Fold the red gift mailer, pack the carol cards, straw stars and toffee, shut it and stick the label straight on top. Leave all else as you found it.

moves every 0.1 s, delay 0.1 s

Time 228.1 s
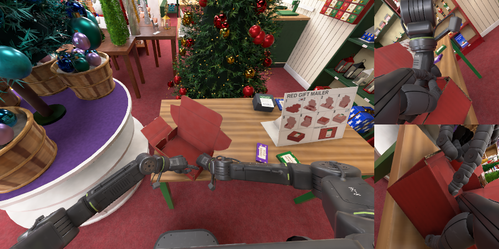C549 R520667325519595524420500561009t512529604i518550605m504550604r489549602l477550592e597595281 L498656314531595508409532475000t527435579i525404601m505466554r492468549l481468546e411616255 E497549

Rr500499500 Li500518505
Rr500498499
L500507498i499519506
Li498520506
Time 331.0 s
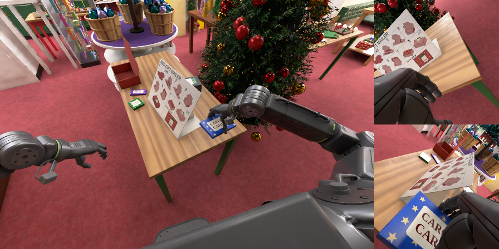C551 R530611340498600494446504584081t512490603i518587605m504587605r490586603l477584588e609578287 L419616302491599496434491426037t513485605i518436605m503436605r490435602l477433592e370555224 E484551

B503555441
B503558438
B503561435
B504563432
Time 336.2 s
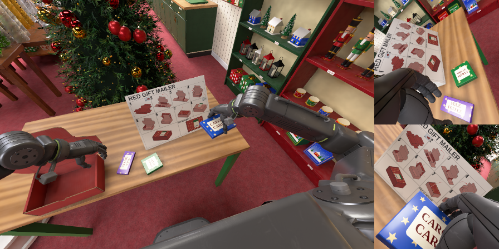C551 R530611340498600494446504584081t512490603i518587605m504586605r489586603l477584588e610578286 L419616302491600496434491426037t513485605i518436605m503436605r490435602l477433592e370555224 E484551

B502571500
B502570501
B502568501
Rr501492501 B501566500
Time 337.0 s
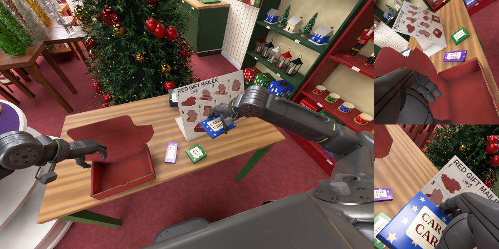C551 R531611340498600494446504584081t512490603i518587605m504586605r490586603l477584588e610578287 L419616302491600496434491426037t513485605i518436605m503436605r490435602l477433592e371555224 E484551

B501548501
B501544501
B501539500
B501534500
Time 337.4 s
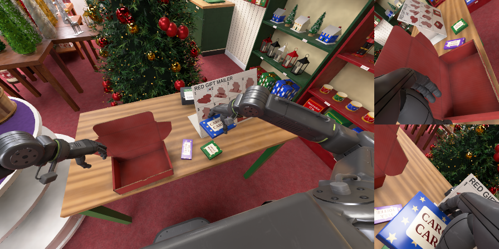C551 R531611340498600494446504584081t512490603i518587605m504586605r490586603l477584588e612578287 L419616302491600496434491426037t513485605i518436605m503436605r490435602l477433592e373555225 E484551

B501528500
B501523500
B501517500
B500510500
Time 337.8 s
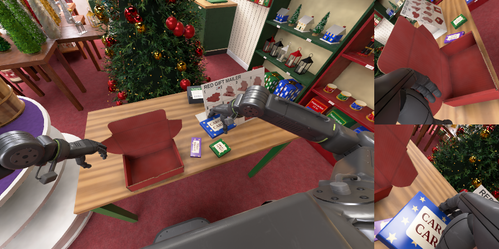C551 R531611340498600494446504584081t512490603i518587605m504586605r490586603l477584588e610578287 L419616302491600496434491426037t513485605i518436605m503436605r490435602l477433592e371555224 E484551

B500504500
hold
hold
hold
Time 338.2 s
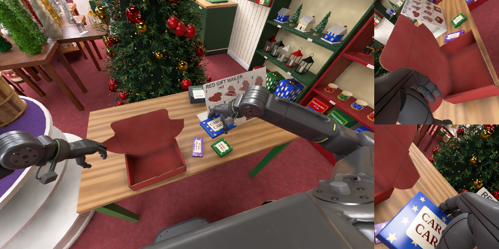C551 R530611340498600494446504584081t512490603i518587605m504586605r490586603l477584588e609578286 L419616302491600496434491426037t513485605i518436605m503436605r490435602l477433592e370555224 E484551

hold
hold
E507500
E529501
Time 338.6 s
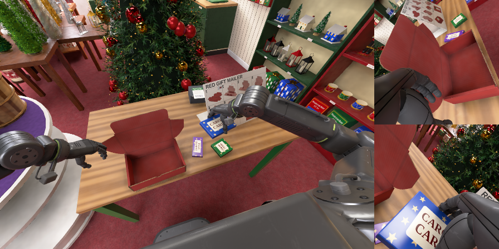C551 R531611339498600494446504584081t512490603i518587605m504586605r490586603l477584588e610578286 L419616302491600496433491426037t513485605i518436605m503436605r490435602l477433592e371555225 E485551

E561502
E589503
E602503
E593502
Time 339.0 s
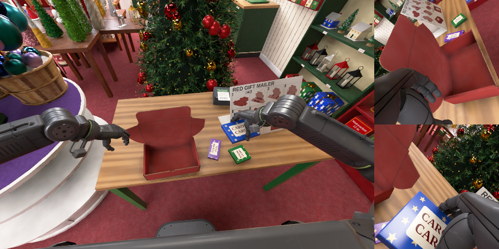C551 R557611328497600495469504595081t512490603i518587605m504586605r490586603l477584588e620578257 L440616320490600498417491445037t513485605i518436605m503436605r490435602l477433592e373555257 E499551

E564501
hold
hold
hold
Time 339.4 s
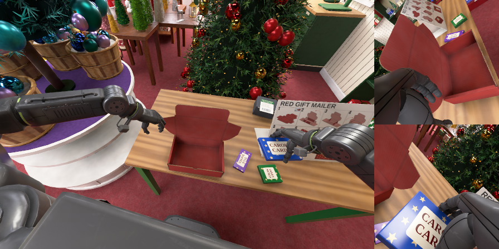C552 R582611309495600496496504600081t512490603i518587605m504586605r490586603l477584588e623577223 L467616332490600501405491470037t513485605i518436605m503436605r490435602l477433592e386554290 E515552

hold
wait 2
R486507503500492501500
R472514507500485501500
R461520511500479502500
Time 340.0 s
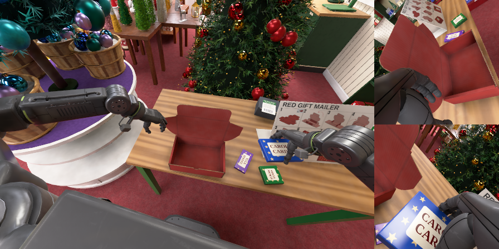C552 R580612309495600496492504600081t512490603i518587605m504586605r490586603l477584588e623578223 L467616333490600501405491470037t513485605i518436605m503436605r490435602l477433592e386554291 E515552

R458521511500478502500
R457521511501477502500
R456521509501477501500
R456520509501477501500t500545501m500483501r500491502
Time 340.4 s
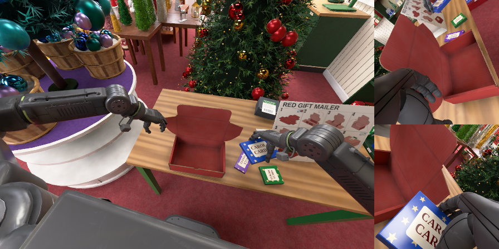C552 R564621314494600494463503593081t512490603i518587605m504586605r490586603l477584588e617589233 L467616333490600501405491470037t513485605i518436605m503436605r490435602l477433592e386554290 E515552

R456519508501478501500
R456519507502478501500
R455519506502478501500m500484500r500493501
R454519505502477501500
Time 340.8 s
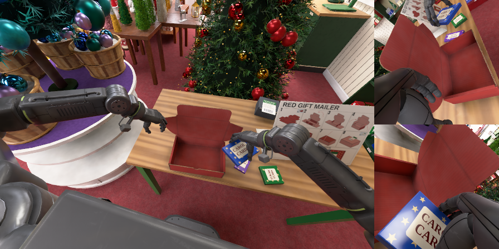C552 R549628317495600494439502579081t512489603i518586605m503585606r489585603l477584588e610596242 L467616333490600501405491470037t513485605i518436605m503436605r490435602l477433592e386554290 E515552

R454518504502477501500
R453517503503478501500
R453517502503478501500
R453517501503478501500
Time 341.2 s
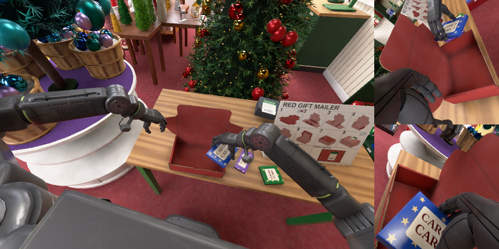C552 R532634318496600495420500560081t512489603i518586605m503585606r489585603l477584588e601601251 L467616332490600501405491470037t513485605i518436605m503436605r490435602l477433592e386554290 E515552

R452516499503478501500
R451517498503478501500
R453515497504479501500
R467510498503485500500
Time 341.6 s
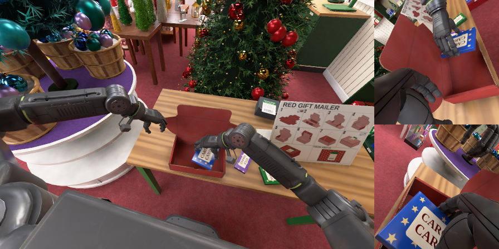C552 R518640318496600497408498540081t512489603i518586605m503585606r489585603l477584588e593604257 L467616332490600501405491470037t513485605i518436605m503436605r490435602l477433592e386554290 E515552

R483505498
R496501498
hold
hold
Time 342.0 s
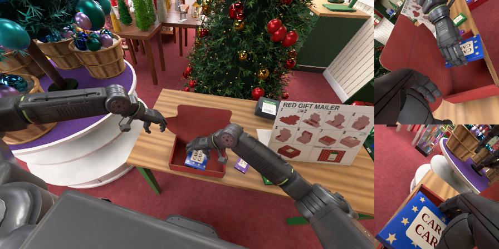C552 R511642318497600499405497530081t512489603i518586605m503585606r489585603l477584588e587605261 L467616332490600501405491470037t513485605i518436605m503436605r490435602l477433592e386554290 E515552

R502518508501494499500
R503537517502489497500
R504554518502490497500
R503556513502494498500
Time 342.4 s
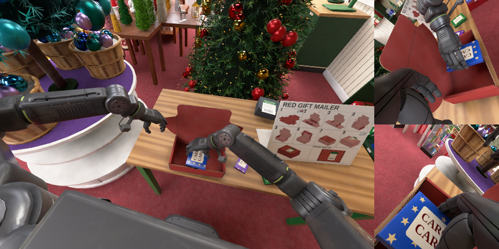C552 R512652323499600499402499522081t512490603i517585605m504585606r489585603l477584588e583606264 L467616333490600501405491470037t513485605i518436605m503436605r490435602l477433592e386554290 E515552

R503548505501497499500t501547500i500475503m500483499r500493501l500499501
R502535501t501473498i500517498m500511499r500504498l500500501
R502519499m500514500l500501500
R501499498500500499500t500468499i500524497
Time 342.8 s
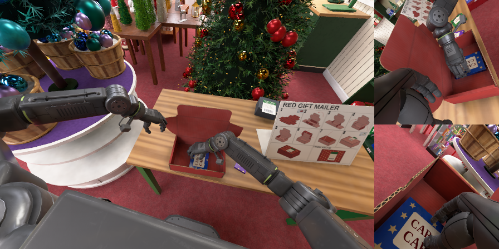C552 R512663325499600500402499519045t512521606i517577607m504580605r489583603l477583588e579608265 L467616333490600501405491470037t513485605i518436605m503436605r490435602l477433592e386555291 E515552

Rt501468497i500509498
Rt502469495i500502500r500501500
Rt501491498i500499500
Rt500502500
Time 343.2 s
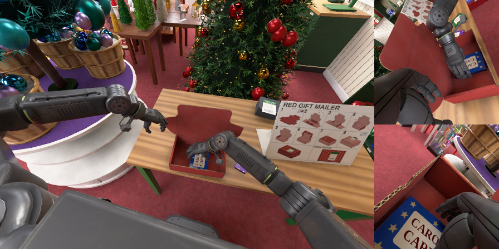C552 R513663324500600499402500519081t513489603i518586605m504584605r489584602l477585588e579608263 L467616332490600501405491470037t513485605i518436605m503436605r490435602l477433592e386554290 E515552

Rt500506502
hold
R501499499t500499500i500503500m500504500r500503500l500502499
R503499499500498500500t500493497i500509497m500509498r500509498l500505497
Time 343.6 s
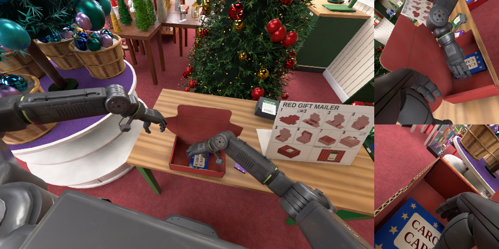C552 R512663324500600500402500519080t513493604i518585605m504585606r489586602l477585587e580608264 L467616333490600501405491470037t513485605i518436605m503436605r490435602l477433592e386554290 E515552

R504498497501496500500t500487494i500513494m500514495r500513495l500509494
R505499495501495500500t498488494i500511494m500512494r500511495
R505499493501496500500t500493496m500507496r500507496
R505500494500496500500l500504497
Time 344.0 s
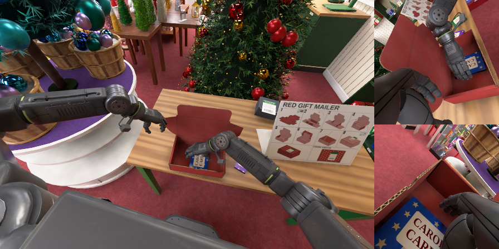C552 R513662323500600500401500515081t512481599i518597600m503598600r489598598l477593582e580607263 L467616332490600501405491470037t513485605i518436605m503436605r490435602l477433592e386554290 E515552

R504501495l500504497
R502504497500498500500
R501507498
R500508498
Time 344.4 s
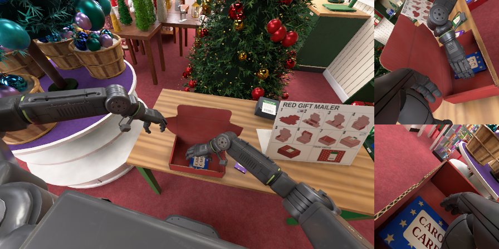C552 R514664322500600500401500512081t513480598i518599599m503600600r489600596l477597579e581608263 L467616332490600501405491470037t513485605i518436605m503436605r490435602l477433592e386554290 E515552

R501508499
R501505499
hold
hold
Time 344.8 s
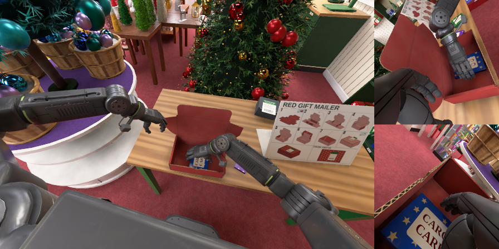C552 R515666322500600500401500511081t513480598i518599598m503600600r489600596l477597579e580608262 L467616332490600501405491470037t513485605i518436605m503436605r490435602l477433592e386554290 E515552

hold
Rt500503501i500496502m500496502r500496502l500497503
Rt500509505i500490506m500491506r500491505l500492506
Rt500511505i500488506m500488505r500488505l500490507
Rt500508504i500489504m500488503r500489504
Ri500498501m500495501r500497502
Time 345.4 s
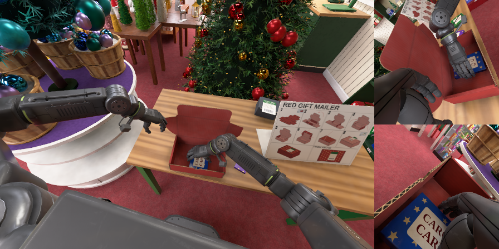C552 R515666322500600500401500511081t513488602i518590604m503589605r489590601l477588585e580608262 L467616332490600501405491470037t513485605i518436605m503436605r490435602l477433592e386554290 E515552

Rt500501500i500502499r500496501l500498501
Rt500510503i500497501m500498501l500497502
Rt500519504i500490503m500495501
Rt500525504i500489503m500493501
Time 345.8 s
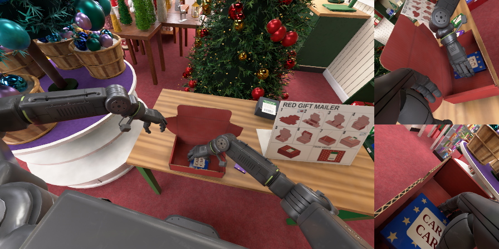C552 R515666322500600500401500511081t513488603i518589604m504587605r489586602l477585587e580608262 L467616332490600501405491470037t513485605i518436605m503436605r490435602l477433592e386554290 E515552

Rr500498500
Rt500525504i500488503m500493500r500497500l500499501
hold
Rr500497501
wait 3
R501501499
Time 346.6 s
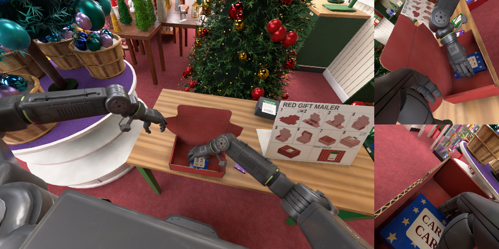C552 R515666322500600500401500512081t513488603i518588605m503586605r489585603l477583589e580608263 L467616333490600501405491470037t513485605i518436605m503436605r490435602l477433592e386554290 E515552

R500501501
R500501503500501500500
R499501505500502501500
R499501507i499490502m500495500r500499500
R499500507500502500500
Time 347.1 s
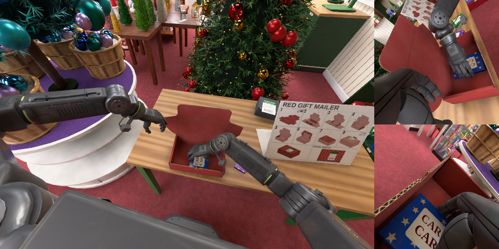C552 R514666323500600500401500513081t513488603i518587605m504585605r489585603l477583589e579608263 L467616333490600501405491470037t513485605i518436605m503436605r490435602l477433592e386555291 E515552

R499500506500502500500
R499501504
hold
hold
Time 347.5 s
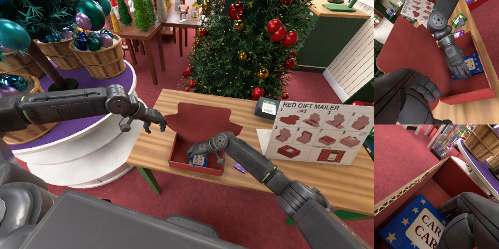C552 R514666325500600500401500515081t513488603i518587605m504585605r489585603l477583589e578608265 L467616333490600501405491470037t513485605i518436605m503436605r490435602l477433592e386554291 E515552

R500500500
R500497500
R501494501
R501494503501499500500
R502494506501497500500i500491502r500497500
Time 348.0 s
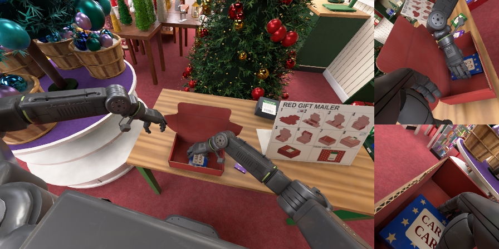C552 R514665326500600500401500514081t513489603i517587605m503586605r489585602l477583589e578607264 L467616332490600501405491470037t513485605i518436605m503436605r490435602l477433592e386554290 E515552

R502497507500496500500
R503501507500496500500t500516502i500492502m500493500l500497502
R502506505m500497500l500502499
R501509503t498502500i500500499m500497500r500499500l500497501
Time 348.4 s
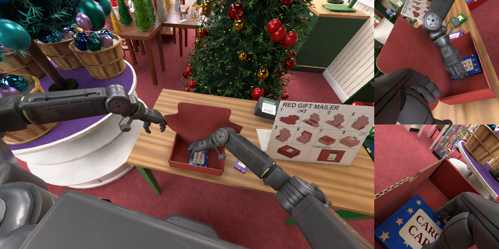C552 R514663329500600500401500510057t517507607i517576608m504578605r489582602l477581589e577606268 L467616333490600501405491470037t513485605i518436605m503436605r490435602l477433592e386555291 E515552

Rt496499499i500502499m500503500r500501500l500503498
Rt496496499i500504499m500504500
Rt495496499i500506498m500505500r500502500
Rt495495499m500505500
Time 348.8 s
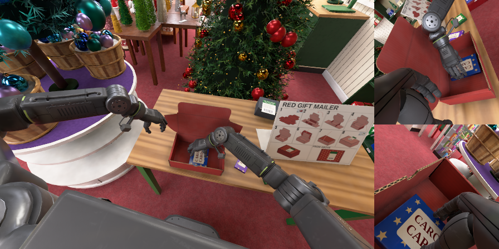C552 R514663330501600500401501510060t518505607i518575608m504580605r489583603l478581589e576606269 L467616333490600501405491470037t513485605i518436605m503436605r490435602l477433592e387555292 E515552

Rt495494499i500507498
R503507499t495493499i500508498
R503498499t495490498i500512497m500504500r500504499l499505498
R503485499t496484496i500515496m500510498r500510497l499510494
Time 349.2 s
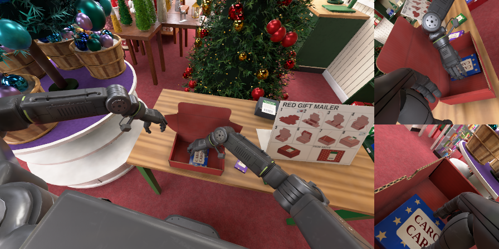C552 R514663329501600500401501510069t514499606i518578607m504584605r489585602l477582589e576606268 L467616333490600501405491470037t513485605i518436605m503436605r490435602l477433592e387555291 E515552

R501468497500502502500t498483494i500516494m500513496r500512496l499513492
R500453494500505503500t500488495i500513494r500509496
R501447490499510505500i500509495r500505498
R507449488498514506500i500506496
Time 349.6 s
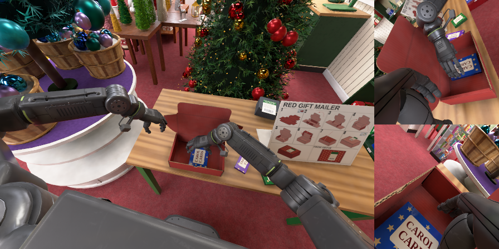C552 R514650327498600500401498515081t513483600i518593603m504596601r489597598l476594581e582604266 L467616332490600501405491470037t513485605i518436605m503436605r490435602l477433592e386554290 E515552

R525467490496518505500i500504497
R545486493496520502500i500503498
R558500494496522500500i500503498e537494471
R562505493496522499500i500503498
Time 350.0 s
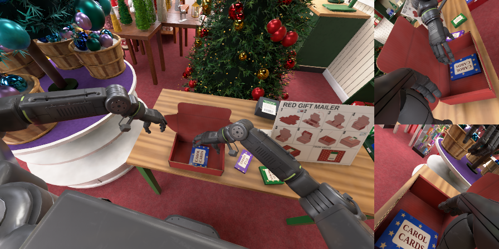C552 R526642325494600497407495537081t513482600i518594602m504597601r489598598l476595581e593603258 L467616332490600501405491470037t513485605i518436605m503436605r490435602l477433592e386554290 E515552

R563504491496523499500i500503498
R562504489496523499500i500503498
R562504488496523498500i500503498
R562505487497522498500i500503498
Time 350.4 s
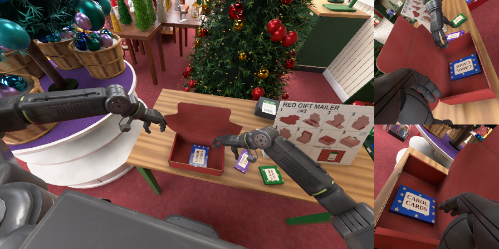C552 R547644322494600495421498562081t513482600i517593602m504597601r489598598l476595581e605599246 L467616332490600501405491470037t513485605i518436605m503436605r490435602l477433592e386554290 E515552

R561507485496522497500i500503498
R560509482496522497500i500503498
R559510480496522496500i500503498
R559510479496522496500i501503498
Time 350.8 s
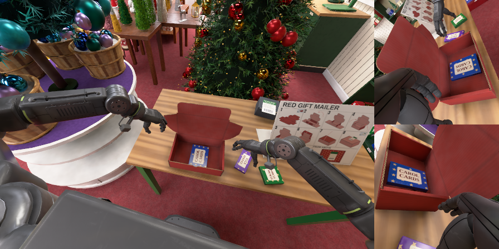C552 R568647316495600491440504580081t513482600i517593603m504597601r489598598l476595581e613595234 L467616333490600501405491470037t513485605i518436605m503436605r490435602l477433592e386554290 E515552

R558510478496521496500i501504498
R557509476496520496500
R557509475496519496500
R554508475497518496500i500503498
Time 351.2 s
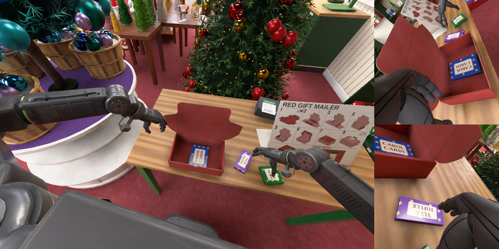C552 R588650308497599488462510592081t513482600i518594602m504597601r489598598l476595581e619588223 L467616333490600501405491470037t513485605i518436605m503436605r490435602l477433592e386554290 E515552

R538505482498513497500i500503498
hold
R506500497i500503498
Ri500503498
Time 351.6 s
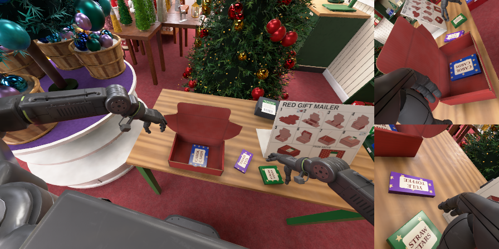C552 R598652304498599486473512596081t513482600i518594602m504597601r489598598l476595581e621584218 L467616333490600501405491470037t513485605i518436605m503436605r490435602l477433592e386554291 E515552

Ri500503498
Ri500503498
Ri500503498
R499500499i500503498
R498500499i500503498
Ri500503498
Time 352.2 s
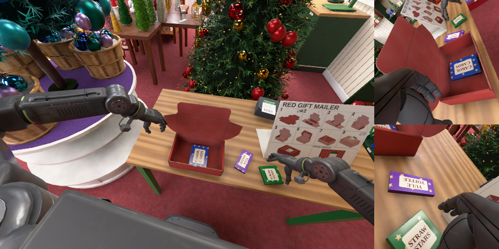C552 R598652304498599486473513595081t513482600i517593602m504597601r489598598l476595581e621584218 L467616333490600501405491470037t513485605i518436605m503436605r490435602l477433592e386554291 E515552

Ri500503498
Ri500503498
Ri500503498
Ri500504498
R500504499501503500500
R500511499505509499500
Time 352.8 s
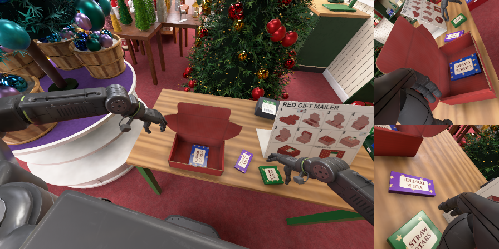C552 R598652304498599486474512596081t513482600i517594602m504597601r489598598l476595581e621584218 L467616333490600501405491470037t513485605i518436605m503436605r490435602l477433592e386554291 E515552

R499519499508514498500i500503498
R498522499510516497500
R498522498509515497500
R498522498507511498500
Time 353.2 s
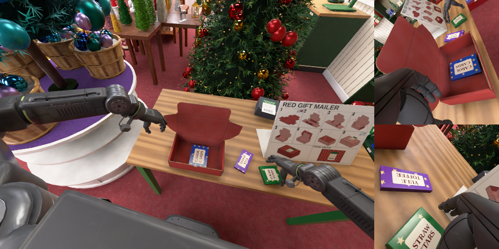C552 R598659304499600496491504599081t513482600i517594602m504597601r489598598l476595581e618589215 L467616333490600501405491470037t513485605i518436605m503436605r490435602l477433592e386554291 E515552

R499522499505507499500i501503498
R499522499i501503498
R500517499
R500510499i500503498
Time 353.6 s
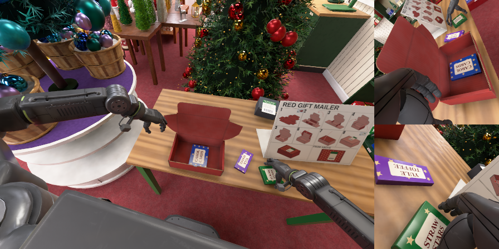C552 R597667304499600500497500600081t513482600i518594602m504597601r489598598l476595581e615594214 L467616333490600501405491470037t513485605i518436605m503436605r490435602l477433592e386554291 E515552

Ri500503498
Ri500503497
Ri500504496
hold
